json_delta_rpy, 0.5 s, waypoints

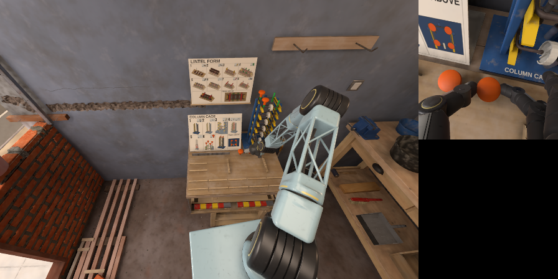R 769 -263 64, 57 3 -82, 6 -100 0, 36, tips 0 -30 175, 30 103 173, 0 29 177, -30 103 173. Base. Camera 19 190 1079, 67 -11 -74, -16 -99 0

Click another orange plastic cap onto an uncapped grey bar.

{"arm": {"position": {"x": -10.1, "y": -39.1, "z": 104.2}, "rotation": {"roll": -0.1, "pitch": 0.3, "yaw": -7.0}, "grip": 0.14, "thumb": {"thumb_x": 0.0, "thumb_y": 31.4, "thumb_z": -13.2}, "index": {"index_x": 0.0, "index_y": -8.8, "index_z": 3.7}, "middle": {"middle_x": 0.0, "middle_y": -47.9, "middle_z": -24.9}, "ring": {"ring_x": 0.0, "ring_y": -8.9, "ring_z": 3.2}}}
